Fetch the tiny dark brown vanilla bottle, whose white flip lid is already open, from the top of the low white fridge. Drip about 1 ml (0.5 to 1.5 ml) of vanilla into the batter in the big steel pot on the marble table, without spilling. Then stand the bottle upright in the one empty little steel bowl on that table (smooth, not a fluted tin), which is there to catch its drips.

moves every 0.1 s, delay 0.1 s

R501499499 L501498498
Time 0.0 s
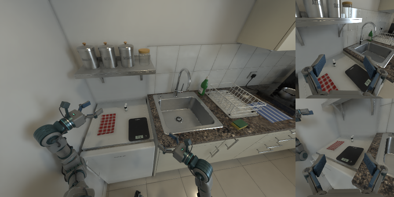C539 R524636325429507570570516569096e579698245 L428596352551508586586503449096e396670298 E519539

B501496500
B504485500
B507471501
R507499497 B510458502
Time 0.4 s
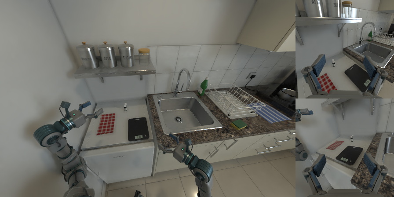C539 R525636325429508570571515569096e582698245 L429597351551508586586502449096e399670297 E519539

B513449502
B514445502
B514444502
B513450501
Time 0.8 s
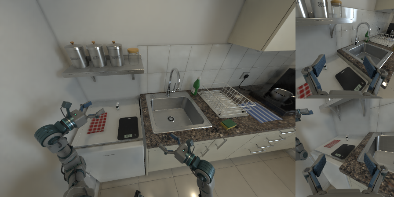C539 R526636324429507570571516569096e578698244 L431596351551508586586503449096e394669298 E519539

R496498500 B511459501
B508470501
B504484501
hold
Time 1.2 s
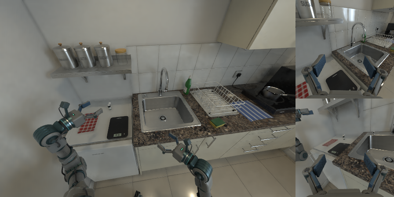C539 R522636326429507570570516569096e575698246 L427595352551508586586504449096e392671298 E519539

L490502501
hold
hold
hold
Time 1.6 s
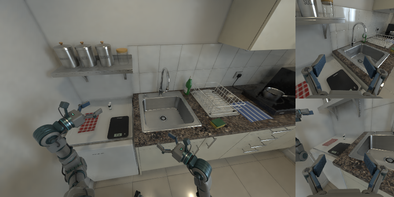C539 R523636326429508570570516569096e578698246 L427597352551508586586502449096e396671298 E519539

hold
hold
hold
hold
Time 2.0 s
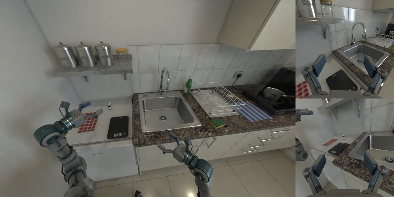C539 R524636325429507570570516569096e579698245 L428596352551508586586503449096e395670298 E519539

hold
L498504503499499500497
L495511509498497500495
L491520517497495501500
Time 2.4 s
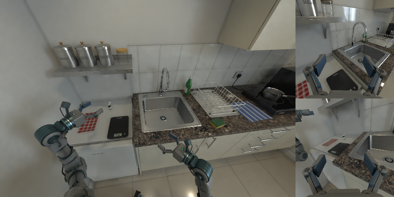C539 R524636325429507570570516569096e579698246 L427598353550509586586502450092e396671297 E519539

L488527522496494501500
L485532526496493501500
L484534528495492501495
L484534529495492501500
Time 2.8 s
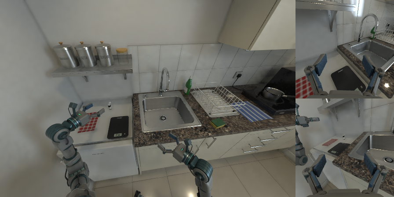C539 R524636325429507570570516569096e579698245 L421611364542515590591501458089e399678293 E519539

L484534529495492501500
L483534528495492501500e509511494
L484534528495492502496e509509496
L484534528495492502500
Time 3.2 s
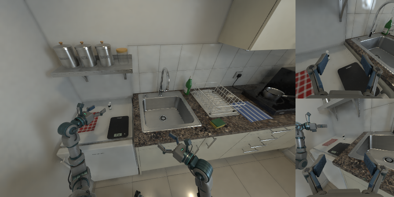C539 R524636325429507570570516569096e579698245 L414627377531522592595499468084e403683289 E519539

L484534528495491501497
L484534529495491501500
L485533530495492501500
L487532531495492501500
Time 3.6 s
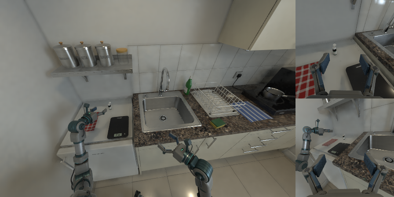C539 R524636325429507570570516569096e579698245 L406643391519531593598499480079e405686288 E519539

L489530533496492501496e511499512
L491528535496492501500e513496517
L494526537496493501497e513493520
L497523537496493501500
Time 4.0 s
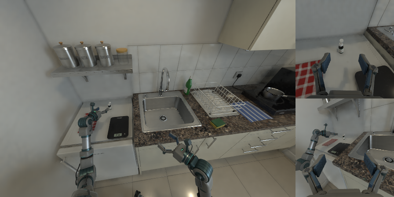C539 R524636325429507570571516569096e579698245 L402656404510537592599499489075e409685292 E519539

L500519536497494501500
L501512527498495501500
L501507517
R501498498 L501501507500498500500
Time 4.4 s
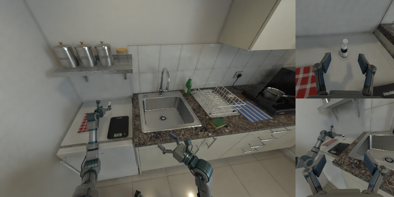C539 R524636325429507570571516569096e579698245 L401667420502542591600500498072e414681301 E519539

L501497501500499500497
hold
hold
hold
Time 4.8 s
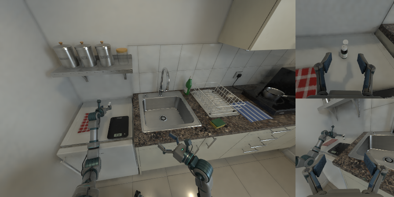C539 R524636325429507570570516569096e579698245 L401667421501542591600500499069e414680302 E519539

hold
hold
hold
L501497497
L502496497
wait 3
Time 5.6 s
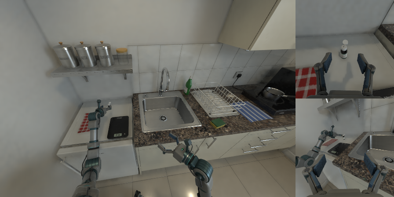C539 R524636325429507570570516569096e579698245 L401667421501542591600500499069e414680302 E519539

L500503504
L500510510
L500517517
L501522522
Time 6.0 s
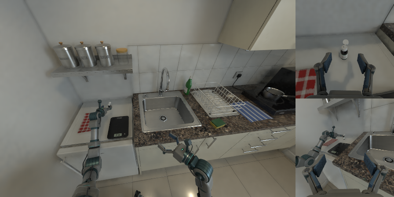C539 R524636325429507570570516569096e579698245 L401670425501543591600500499069e415680303 E519539

L501519522
L501513519
L500506514
L501502509
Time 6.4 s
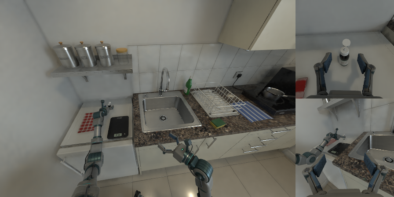C539 R524636325429507570570516569096e579698245 L401679434501543590600500499069e417675308 E519539

L501500504
hold
hold
L501497498500500500460
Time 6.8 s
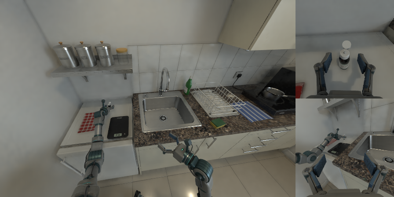C539 R524636325429507570570516569096e579698245 L401680436501542591600500499069e418673311 E519539

L501497499500500499460
L500497499500500500460
L500498498500500500461
hold
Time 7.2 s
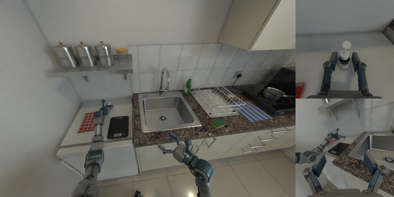C539 R524636325429507570570516569096e579698245 L401679437501543590600500499030e418673311 E519539

hold
L501498499
hold
hold
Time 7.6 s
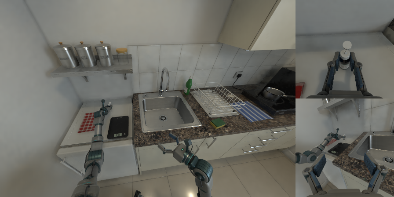C539 R524636325429507570570516569096e579698245 L401679437501543590600500499025e418673311 E519539

hold
hold
hold
L501498499
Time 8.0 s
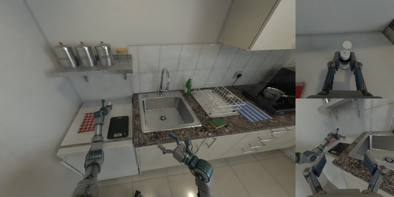C539 R524636325429507570570516569096e579698245 L401679437501543590600500499025e418673311 E519539

hold
hold
L501491497e503500502
L501482494501500500500e502500501
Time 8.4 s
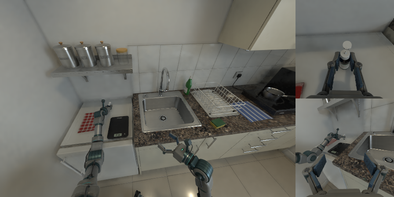C539 R524636325429507570570516569096e579698245 L401679437501543590600500499025e418673311 E519539

L500470489e498500499
L500462482e495500497
L500458477e493501496
L500456473e491500496
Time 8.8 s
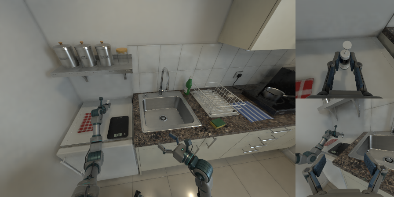C539 R524636325429507570570516569096e579698245 L401669432501542591600500499025e417674310 E519539

L501458471e491499496
L500458471e491497497
L500460472e490495499
L500463474e484492498
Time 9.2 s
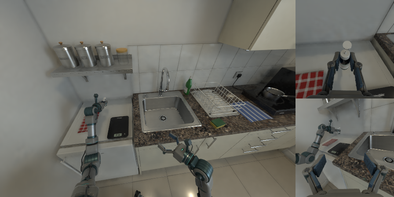C539 R524636325429507570570516569096e579698245 L401649419501542591600500500025e413675307 E519539

L500472481e480490496
L501481487e485492497
L501489493e494496500
Le499499501
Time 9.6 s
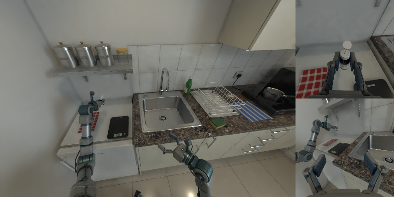C539 R524636325429507570570516569096e579698245 L401639412501542591600500499025e407672306 E519539

hold
hold
hold
hold
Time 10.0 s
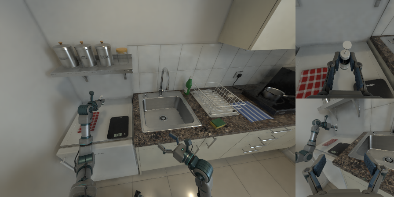C539 R524636325429507570570516569096e579698245 L401638412501542591600500499025e406671305 E519539

L501498498 E495500
E479499
E455497
E427495
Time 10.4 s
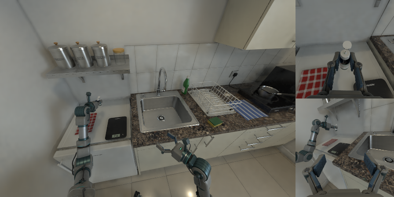C539 R520636326426507567567516572096e578698249 L392638406497542591600500504025e403671301 E517539

E400493
E375491
E356490
E342489
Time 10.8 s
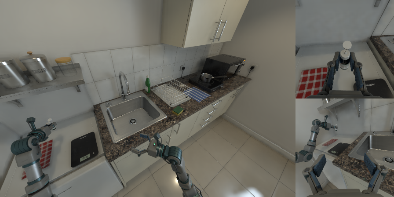C537 R476636324404507528529516594096e563698280 L327639341458542580588500547025e382672251 E491537

E334489
E331489
E336489
E345489
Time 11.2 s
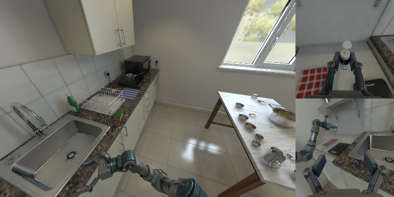C534 R421637283410507458459516590096e515699308 L297640197415542532535500594025e399673166 E449535

E362490
E383492
E408494
E436496
